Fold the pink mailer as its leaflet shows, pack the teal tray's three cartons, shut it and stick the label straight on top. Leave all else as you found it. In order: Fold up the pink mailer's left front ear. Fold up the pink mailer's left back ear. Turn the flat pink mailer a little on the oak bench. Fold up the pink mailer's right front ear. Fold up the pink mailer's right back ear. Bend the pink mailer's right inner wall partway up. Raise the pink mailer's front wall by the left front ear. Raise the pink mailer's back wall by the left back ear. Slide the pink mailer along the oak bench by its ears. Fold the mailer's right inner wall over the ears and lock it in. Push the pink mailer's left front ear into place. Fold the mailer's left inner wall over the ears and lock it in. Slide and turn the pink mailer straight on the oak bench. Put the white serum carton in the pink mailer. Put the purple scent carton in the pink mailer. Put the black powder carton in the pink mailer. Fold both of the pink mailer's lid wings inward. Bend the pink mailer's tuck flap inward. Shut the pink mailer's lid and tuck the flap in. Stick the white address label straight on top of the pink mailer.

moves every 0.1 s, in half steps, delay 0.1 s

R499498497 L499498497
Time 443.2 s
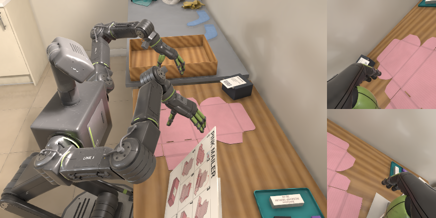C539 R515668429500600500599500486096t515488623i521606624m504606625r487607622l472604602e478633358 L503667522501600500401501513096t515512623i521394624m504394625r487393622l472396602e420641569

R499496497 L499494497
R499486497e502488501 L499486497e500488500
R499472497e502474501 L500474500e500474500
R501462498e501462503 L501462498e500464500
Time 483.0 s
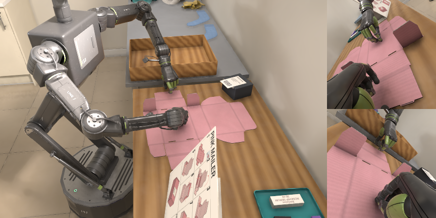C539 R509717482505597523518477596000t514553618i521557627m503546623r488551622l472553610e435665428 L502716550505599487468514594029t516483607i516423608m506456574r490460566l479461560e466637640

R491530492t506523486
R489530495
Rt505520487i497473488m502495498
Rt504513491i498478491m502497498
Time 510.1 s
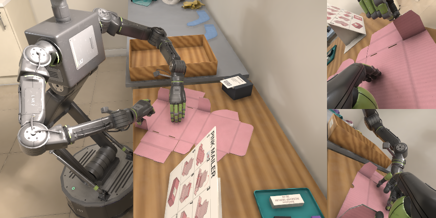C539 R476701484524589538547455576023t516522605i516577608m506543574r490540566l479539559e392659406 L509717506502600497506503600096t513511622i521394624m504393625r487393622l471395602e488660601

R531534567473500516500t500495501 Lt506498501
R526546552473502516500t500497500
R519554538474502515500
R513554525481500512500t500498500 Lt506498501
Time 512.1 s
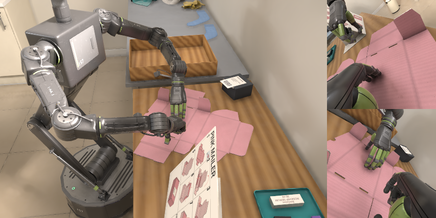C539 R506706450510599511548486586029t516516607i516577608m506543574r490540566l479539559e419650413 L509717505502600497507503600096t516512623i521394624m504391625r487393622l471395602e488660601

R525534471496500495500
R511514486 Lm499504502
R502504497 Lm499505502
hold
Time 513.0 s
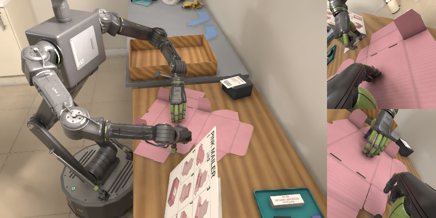C539 R510712445513599509548486587029t516516607i516577608m506543574r490540566l479539559e423654418 L509717505502600497507503600096t516512622i521394624m504391625r487393622l471395602e488660601

Lt505496501
Lt504495501
Lm500508503
Lt503496501m500509503
hold
Lm500510503
hold
hold
Lm500510502
Lt503495501m501511502
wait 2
Lm500512503
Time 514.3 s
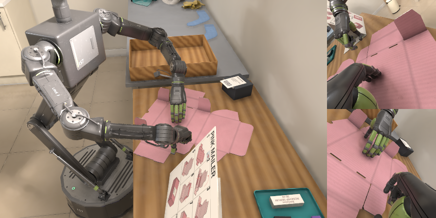C539 R510712445513599509548486587029t516516607i516577608m506543574r490540566l479539559e423654418 L509717505501600497506503600096t516513622i521394624m504392625r487393622l471395602e488660601

hold
hold
Lm501513503
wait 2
R502516504500504500500 Lm501514502
R507534507500508500500
R509542508500510500500
R509536508500512500500
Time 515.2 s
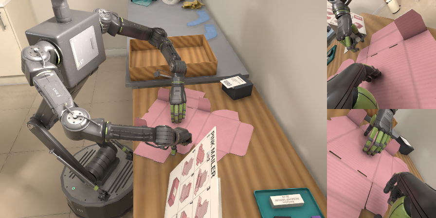C539 R511716445513599508550486585029t516516607i516577608m506543574r490540566l479539559e424656419 L509717505502600497506503600096t516513622i521394624m504392625r487393622l471395602e488660600

R509522515
R511504521502502497500 Lm501514503
R504494517513500491500e493508500 Lm501515503
R501488510524500484500
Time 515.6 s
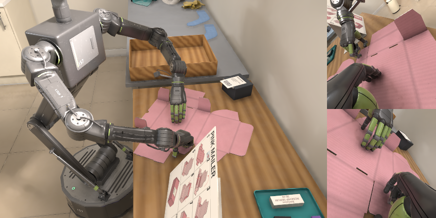C539 R513720447514599508555486582029t516516607i516577608m506543574r490540566l479539559e425658422 L509717505502600497506503600096t516513622i521394624m504393625r487393622l471395602e488660600

R500482507532500480500
R498478506533500478500t501503499
R500472507532500480500t501503498
R503468511529498480500t501504498
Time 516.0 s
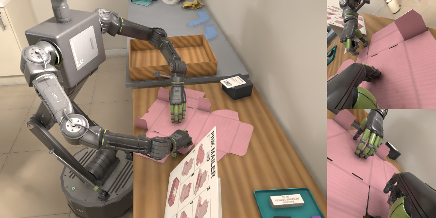C539 R513717448527593527552463577031t515514608i516577608m506543574r490540566l479539559e419664421 L509717504502600497506503600096t516513622i521394624m504394625r487393622l471395602e488660601

R506458520524498484500
R512448534515500491500 Lm501512503
R520446551503500499500t502502499e507482493 Lt500496501m501511503
R528454565492498505500e522470495 Lm501510502
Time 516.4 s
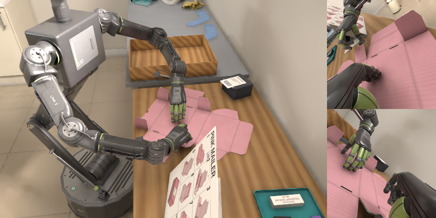C539 R515708450536584541547446569028t515517606i516577608m506543574r490540566l479539559e417666421 L509717504502600496506504600096t518512622i521394624m504397625r487393622l471395602e488660601

R533472575485498509500 Lm501509502e502502494
R534490581481500512500 Lm501508502
R534512578477500514500t501498501 Lt500496500
R531530571475500517500t501497501 Lt499496500m502507502
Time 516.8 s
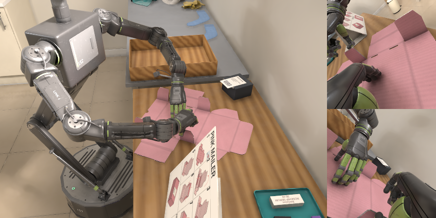C539 R521701464531589533550456575025t516520605i516577608m506543574r490540566l479539559e425659422 L509716505501600496506504600096t518512622i521394624m504396626r487393622l471395602e488660601

R528542560474500519500t500497501
R522552547473500516500t500498500 Lm501507502
R514554530478500512500 Lm501507502
R508542517485500509500 Lt498497501
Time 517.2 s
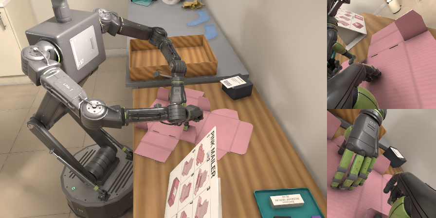C539 R527711477518597515554478581028t517516607i516577608m506543574r490540566l479539559e437655433 L509716505501600497506503600096t518511622i521394624m504395626r487393622l471395602e488659601

R504502509495496508500 Lm501507502
R499458509504492509500t499499500
R486428508505492508500e504460479 Lm501506502
R467418500504494505500e485454448 Lt497497500m501505502
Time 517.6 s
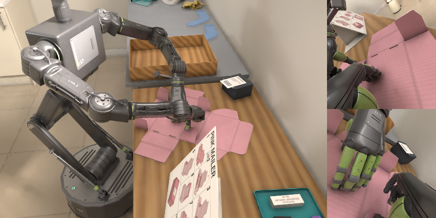C539 R528712480510599510553486584029t517516607i516577608m506543574r490540566l479539559e442653439 L509717505501600497505503600096t518511622i521394624m504396625r487393622l471395602e488659601

R445430479t499500500
R430452461t500501500 Lm501505502
R423476447 Lt497497501
R421494438 Lm502505502
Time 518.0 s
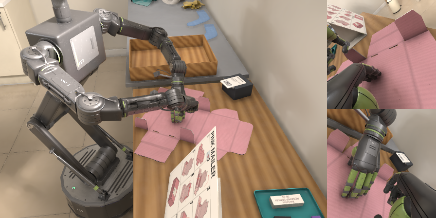C539 R517698476508599512551486585029t516516607i516577608m506543574r490540566l479539559e434645424 L509717505501600497505503600096t517511622i521394624m504395625r487393622l471395602e488660601

R421502434e422498437 Lt496497501
R426502434e425492446 Lm502504502
R429510432499502502500e426496453 Lm502503502
R433518427498504503500e426500460
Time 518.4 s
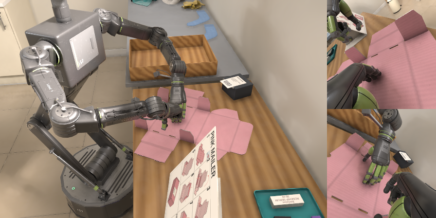C539 R500697462508599512551486585028t516517607i516577608m506543574r490540566l479539559e417644410 L509717505501600497505503600096t517511622i521394624m504395625r487393622l471395602e488659601

R439526424498506503500e430500468 Lt496497500
R449532423498508503500 Lm502502502
R457546430499508502500 Lt495497500
R464554442502508501500
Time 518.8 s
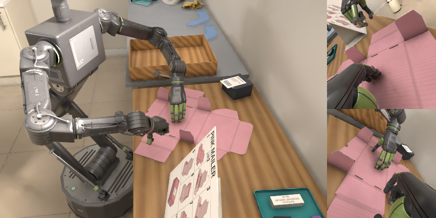C539 R486702446507599510555488583028t516517607i516577608m506543574r490540566l479539559e402644403 L509716505501600497505503600096t517511622i521394624m504395625r487393622l471395602e488659601

R479556466503504499500
R493552489
R502530501501500498500 Lt495497500m502502502
hold
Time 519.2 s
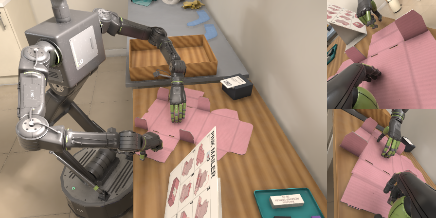C539 R481714438508599511558487581028t516517607i516577608m506543574r490540566l479539559e396649403 L509716505501600497505503600096t516510622i521394624m504395625r487393622l471395602e488659601

R502500501
Lm502502501
Lt495497500
Lm502501501
R503500499 Lt494497500
R504500500
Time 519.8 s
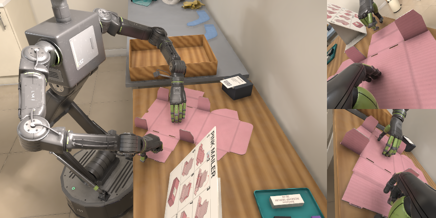C539 R481715438508599511558486580028t516517607i516577608m506543574r490540566l479539559e395650403 L509717505501600497505503600096t516510622i521394624m504394625r487393622l471395602e488659601

hold
hold
hold
hold
hold
Lm502501502
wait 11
Lt496498500
hold
hold
hold
hold
hold
R503510502
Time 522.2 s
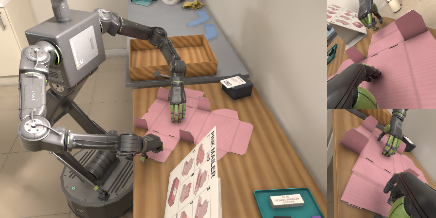C539 R481715438508599511558486580028t516517607i516577608m506543574r490540566l479539559e396650403 L509716505501600497505503600096t515510622i521394624m504394625r487393622l471395602e488659601

R504522505500498500500
R506526506
R507524507500498500500 Lm502500501
R509514515
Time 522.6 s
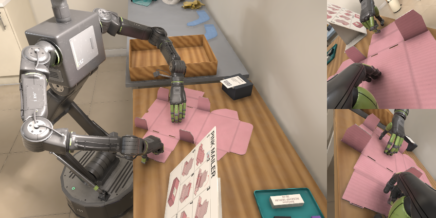C539 R482719439508599511557486581028t516517607i516577608m506543574r490540566l479539559e397652404 L509716505501600497505503600096t515510622i521394624m504394625r487393622l471395602e488659601

R509504523503500499500e512500503
R505498518514500492500
R503490511524498484500 Lt497498501
R502486508531498481500
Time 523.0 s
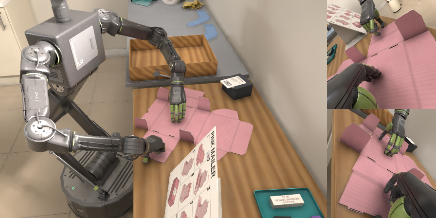C539 R484720441511598515557482581030t515515607i516577608m506543574r490540566l479539559e398654405 L509717505501600497505503600096t515510622i521394624m504394625r487393622l471395602e488660601

R504482509532500480500
R504476512533500478500t501503498
R505470515530500479500t501504498
R508462524524500484500t501505497
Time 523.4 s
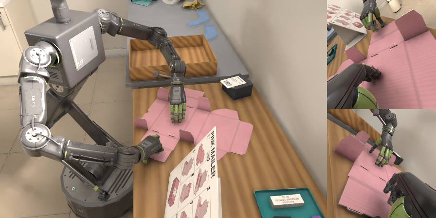C539 R484716441525590535552457574032t516513608i516577608m506543574r490540566l479539559e392660406 L509717505502600497505503600096t515511622i521394624m504395625r487393622l471395602e488660601

R515454533516500489500t500505498 Lm502498501
R518456542t500505498e507492497 Lm502497501
R519464545503500499500 Lt500496501m502496502
R515484536 Lt501496501
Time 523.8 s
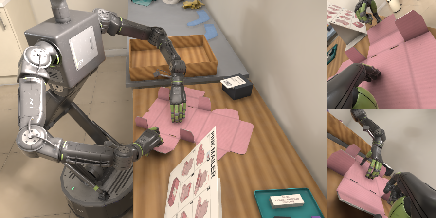C539 R485707445532584544548445569028t516517606i516577608m506543574r490540566l479539559e391661406 L509717505502600497505503600096t512511622i521394624m504396625r487393622l471395602e488660601

hold
R505508508t500498500 Lt502497500m502496501
Rt500497501 Lt503498500
Rt500496501 Lm503496500
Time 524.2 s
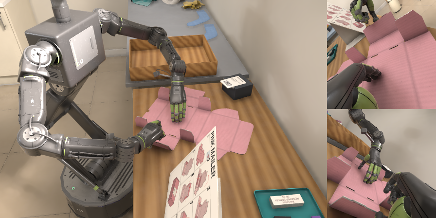C539 R487703449532584544548445569024t516521605i516577608m506543574r490540566l479539559e392659406 L509716506502600497505503600096t513510622i521394624m504395626r487393622l471395602e488660601

Rt500496501 Lt503498501
Rt500496501 Lt504498501
Rt500496501
Rt500496501 Lm502495500
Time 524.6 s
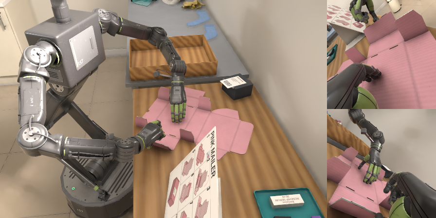C539 R487703449532584544548445568027t516518606i516577608m506543574r490540566l479539559e391659406 L509716505502600497505503600096t513511622i521394624m504395625r487393622l471395602e488660601

R505510508500498500500 Lt504497501
Rt501497501 Lt505498501m502494500
hold
hold
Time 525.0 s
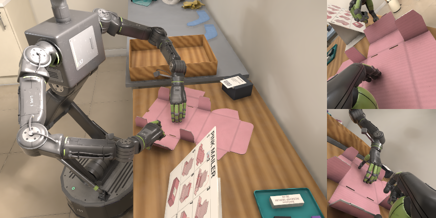C539 R487703448532584544548446569029t516516607i516577608m506543574r490540566l479539559e392659405 L509717505502600497505503600096t514511622i521394624m504395625r487393622l471395602e488660601

Rt500498500 Lt506498501
Rt500499500
Lt507497501
Lm501497501
R504510509
Rt499500500 Lm501498501
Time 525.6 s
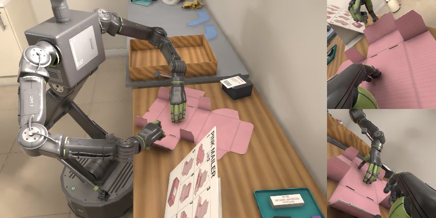C539 R487703448532584544548446569030t516515607i516577608m506543574r490540566l479539559e392659405 L509717505502600497506502600096t514511622i521394624m505392625r487393622l471395602e488659601

Lt507498500
Lm501499501
hold
Lm500500501
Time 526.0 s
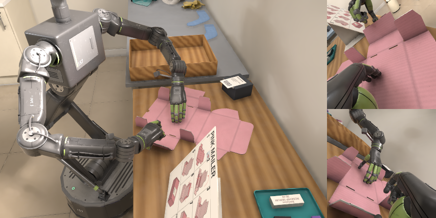C539 R487703448532584544548446569029t516516607i516577608m506543574r490540566l479539559e392659405 L509717505502600497506503600096t515511622i521394624m505392625r487393622l471395602e488660601

Lt507498501
Lm500500502
Lm500501502
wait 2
Rt499500500
R502516501499500502500t500500501 Lt505497500m501501501
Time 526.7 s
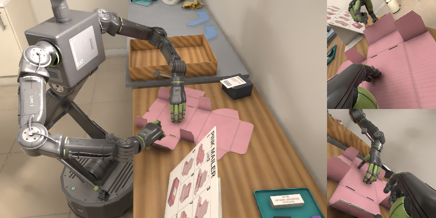C539 R487703448532584544548446569029t516516607i516577608m506543574r490540566l479539559e392659405 L509717505502600497506503600096t516512622i521394624m504393625r487393622l471395602e488660601

R494528487493500507500t500500501
R489538476485500512500t500499500
R491544477482500514500 Lt504497501
R493544484479500515500 Lt503497501m501502502
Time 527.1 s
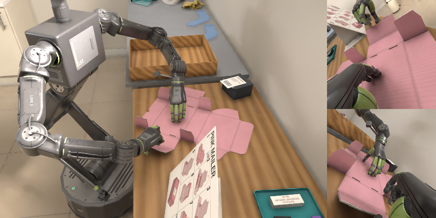C539 R485709444526589537551455573029t515516607i516577608m506543574r490540566l479539559e391658405 L509717505502600497506503600096t517511622i521394624m504392625r487393622l471395602e488660601

R499542494475500517500 Lm500503502
R503538507478500517500 Lt502497501
R511524524485500509500
R516508531497500501500
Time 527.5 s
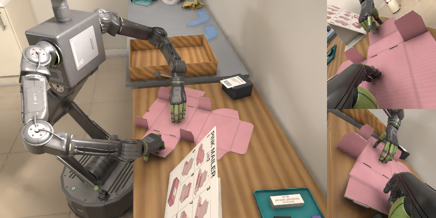C539 R484718443515596522556473579029t516516607i516577608m506543574r490540566l479539559e396656405 L509717505502600497506503600096t516512622i521394624m504392625r487393622l471395602e488660601

R511488524514500490500e500510504 Lm500503501
R506474513525500483500
R504466509529500480500 Lm500504501
R504456512526500481500 Lm500504502
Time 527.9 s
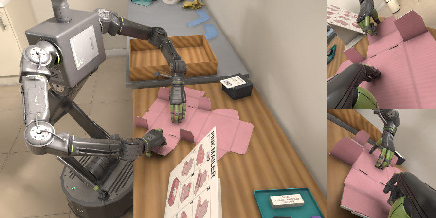C539 R487715449523592533553460575029t516516607i516577608m506543574r490540566l479539559e396658406 L509717505501600497506503600096t516512622i521394624m504393625r487393622l471395602e489659601

R507442519520500487500t500501500
R514434530513500491500
R520434543504500498500
R525438554496500502500e529466492 Lm501505502
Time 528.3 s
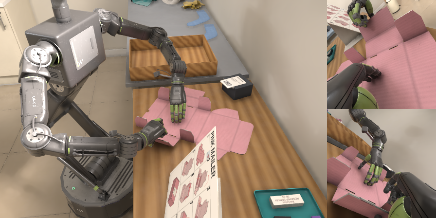C539 R489702454531584544549446569029t516516607i516577608m506543574r490540566l479539559e393661407 L509717505501600497506503600096t516512622i521394624m504393625r487393622l471395602e488659601

R529448563492500505500e541460495 Lt502496500m501505503
R531460567491500506500e547464501
R531476564490500508500
R523490550492502509500t500503498 Lt502497501
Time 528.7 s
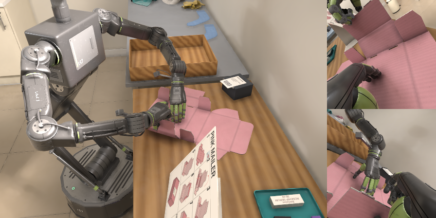C539 R495692467528588538550453572030t516515608i516577608m506543574r490541566l479539560e401653406 L509717505502600497506503600096t516511622i521394624m504393625r487393622l471395602e488659601

R513496525 Lm501506502
hold
R500502500t501502499 Lt501497501m500506502
Rt501503499
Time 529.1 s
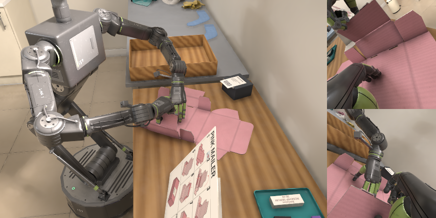C539 R498691471525590536552456573030t515516607i516577608m506545575r490540566l479539560e407649407 L509717505502600497506503600096t517512622i521394624m504393625r487393622l471395602e488659601

hold
R502502501500500500500m501498498
hold
Rt501502499
Rm500497498 Lm501506502
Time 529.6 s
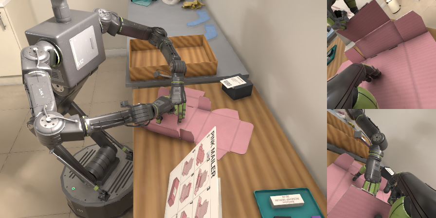C539 R498690471525590535552457574029t516516607i516577608m507545575r490540566l479539560e407649407 L509717505501600497506503600096t516512622i521394624m504393625r487393622l471395602e488659601

R500504500m500497497
hold
hold
Rt501502498
Lt501497500m501507502
